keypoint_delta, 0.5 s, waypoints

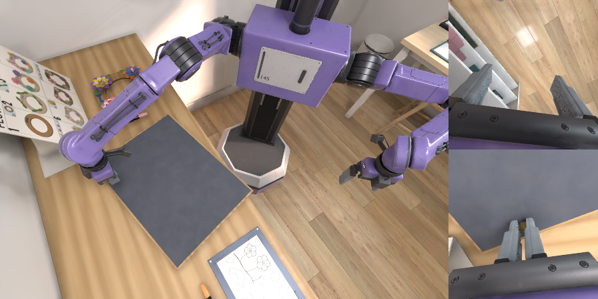R -326 707 268, 0 100 0, 53 0 -85, 12. L 472 650 248, 1 100 0, 98 -1 -20, 94. Base. Camera 739, 5 88 48, 100 -6 0

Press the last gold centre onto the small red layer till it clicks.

R520460600506500490494500510 L500500500501499500501499501 B500500500
